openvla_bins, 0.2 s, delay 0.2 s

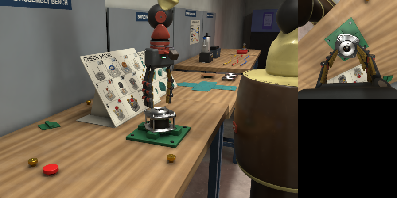R 35 3 995, -1 96 28, -84 15 -52, 72. Base. Camera 390, 0 -97 -26

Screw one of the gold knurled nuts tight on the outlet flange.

111 130 118 160 91 129 138 128 128 128
